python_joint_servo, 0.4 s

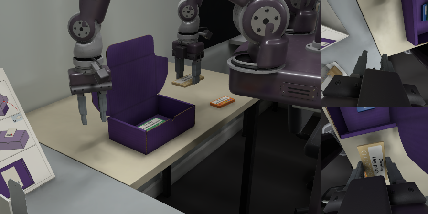R joints -25 19 39 104 -3 19 -51, 351 -55 128, 0 -2 -100, 98 -19 0, 55. L joints 29 48 -12 119 -1 25 -70, 399 376 152, 0 0 -100, -67 -74 0, 36. Torso joints 749. Base. Camera -163 1014 543, 46 -79 -40, -87 -50 -1
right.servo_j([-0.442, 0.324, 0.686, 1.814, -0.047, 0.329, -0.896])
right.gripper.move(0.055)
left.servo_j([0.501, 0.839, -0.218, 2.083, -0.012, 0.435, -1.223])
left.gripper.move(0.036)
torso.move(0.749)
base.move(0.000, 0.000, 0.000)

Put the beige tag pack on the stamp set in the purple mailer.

right.servo_j([-0.661, 0.524, 0.578, 1.557, -0.006, 0.489, -0.722])
right.gripper.move(0.045)
left.servo_j([0.501, 0.839, -0.218, 2.083, -0.010, 0.436, -1.225])
